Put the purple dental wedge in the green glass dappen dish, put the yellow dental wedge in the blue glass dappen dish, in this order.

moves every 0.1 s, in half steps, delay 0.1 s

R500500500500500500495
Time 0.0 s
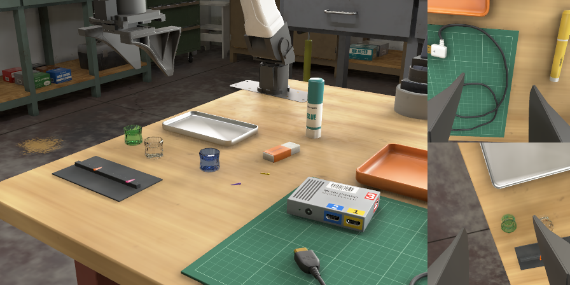C522 R473549451502600501573499432075 L581551351499600501573501432075

R506504492500504500500
R515508476500508500489
R529514455500514500500
R546522430499520498489
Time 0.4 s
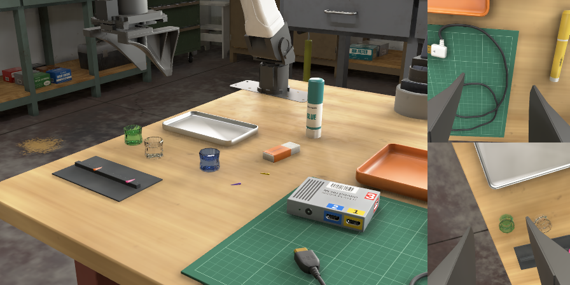C522 R476550448502600501569499428060 L581551351499600501573501432075

R553528413497526499500
R557530405498530501488
R558528401498530501500
R557526393496530499490
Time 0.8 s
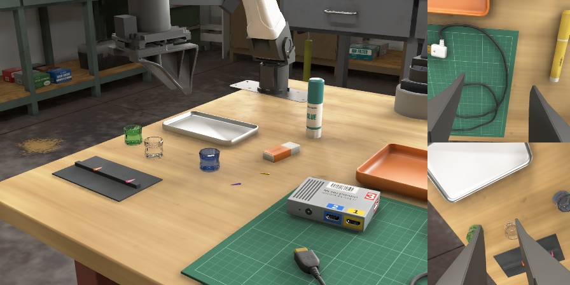C522 R488555432503600501554499416037 L581551351499600501574501432075

R555526393496530499500
R555530398497530499492
R552532407499528496500
R550532421499524496494
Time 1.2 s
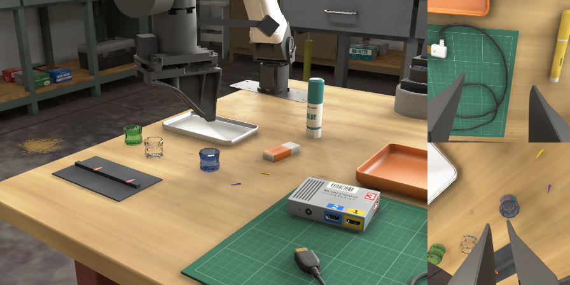C522 R498560413503600497536496407019 L581551351499600501573501432075

R545532437501520496500
R538534450503516497500
R528534463503512497500
R520534479
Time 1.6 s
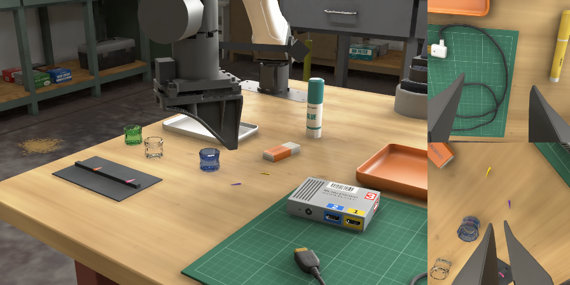C522 R505565402503600496525496403013 L581551351499600501573501432075

R515530489
R508528491501502497500
R504528494
R506528498
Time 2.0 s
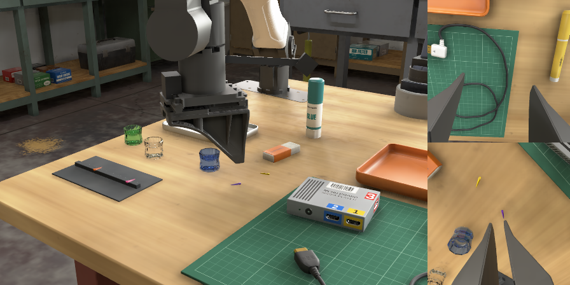C522 R505568401503600496524496403013 L581551351499600501573501432075

R506526498
R504522499
hold
hold
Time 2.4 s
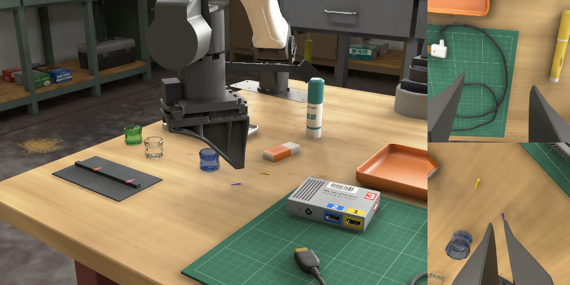C522 R505569401504600497524496403013 L581551351499600501573501432075

hold
R504522494
R505530490499500496500
R506534492496502495500
R508534493
R509526497499500496500
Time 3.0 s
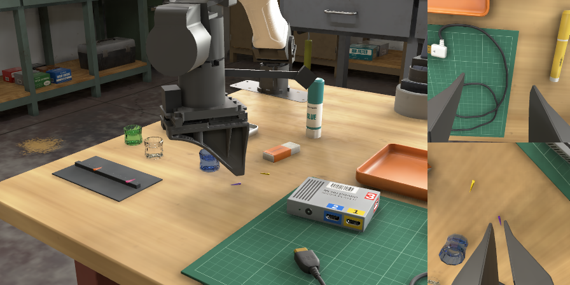C522 R506573400505600496524495403013 L581551351499600501573501432075

R503514495
R503514497
R503516497
hold
R505516496
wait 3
R503516497497500499497
hold
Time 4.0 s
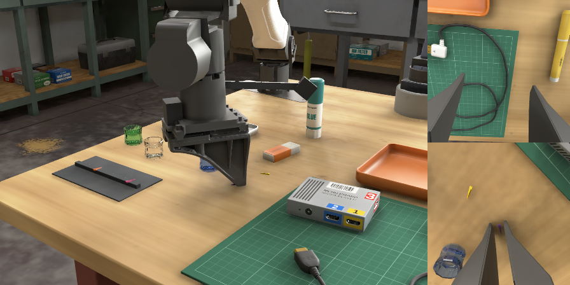C522 R506575400505600496524495403013 L581551351499600501573501432075

R503518495499500498497
hold
R502516493497500497497
hold
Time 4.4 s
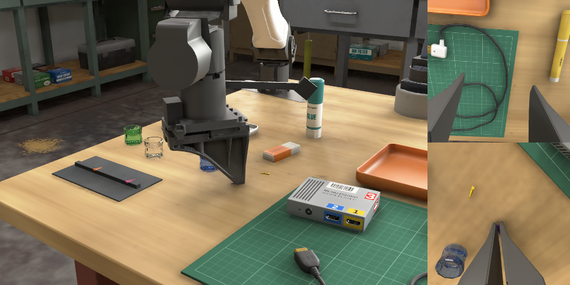C522 R506575400505600496524495403002 L581551351499600501573501432075

hold
hold
R500502487496500499500
R496486482494500500507
R497474484
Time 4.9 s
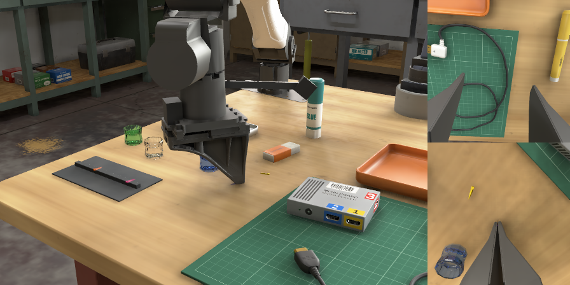C522 R506574400505600495523494403001 L581551351499600501573501432075

R503466491
R499460504501502502500
R492450515501502504500
R471444533502506506500
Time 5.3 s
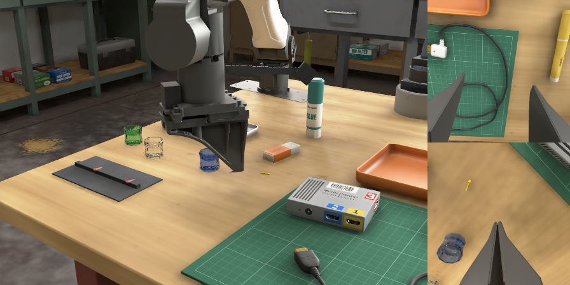C522 R505568400504600495523494403002 L581551351499600501573501432075

R453440549500510506500
R432448569500514506500
R426464583501516504500
R422478584501516504500
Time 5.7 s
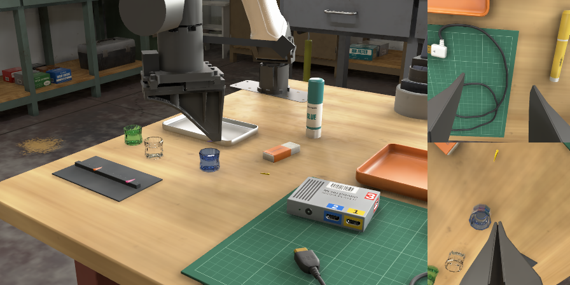C522 R494561411501600497514496401002 L581551351499600501573501432075

R421484579501516504500
R418486577499514504500
R417486580499514503500
R423488578499514503500
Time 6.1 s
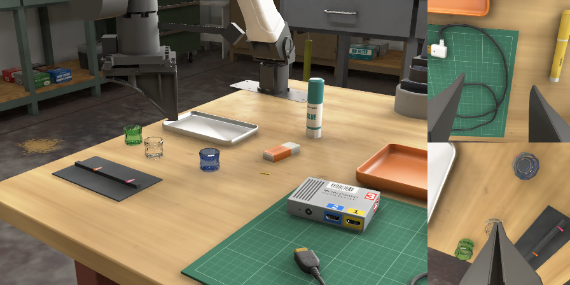C522 R478560427501600498504498400002 L581551351499600501573501432075

R432492569499514504500
R445500556499510504500
R455506542497508505500
R469510527
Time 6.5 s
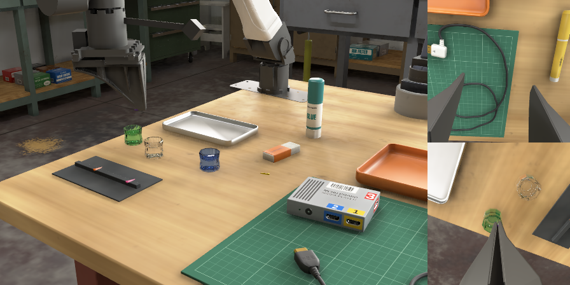C522 R467561438501600499495499400002 L581551351499600501573501432075

R482512514499502503500
R488510508
R493510504
R495512504499500503500
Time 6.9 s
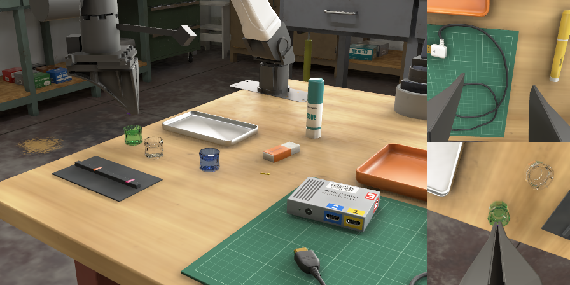C522 R465564439500600499494499400002 L581551351499600501573501432075

hold
hold
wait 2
R492506502
R492512502499500504500
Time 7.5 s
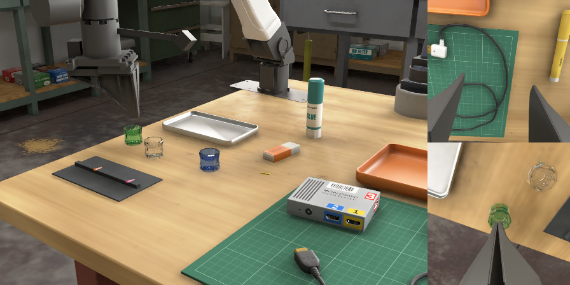C522 R465565440501600498494498400002 L581551351499600501573501432075

R492516502
R492518502499500504500
R494516500
R494514500
